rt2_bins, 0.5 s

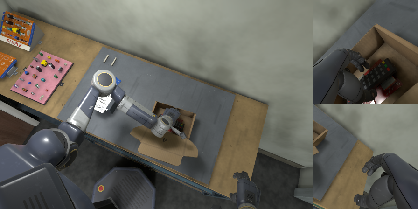R 483 -289 1133, 12 6 -99, 90 42 14, 52, tips 15 13 125, 24 80 125, 7 80 125, -10 41 66, -22 39 60. L 543 93 910, 0 0 -100, -95 -31 0, 49, tips 15 -15 125, 24 -79 125, 6 -78 125, -10 -41 65, -22 -40 58. Base. Camera 260 -92 1949, 25 28 -93, 75 -66 0

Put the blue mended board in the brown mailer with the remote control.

0 128 128 128 128 128 128 117 128 128 128 128 128 128 128 128 128 128 128 128 128 128 128 128 128 194 128 128 128 124 128 128 128 128 128 128 128 128 128 128 129 129 129 129 130 128 128 128
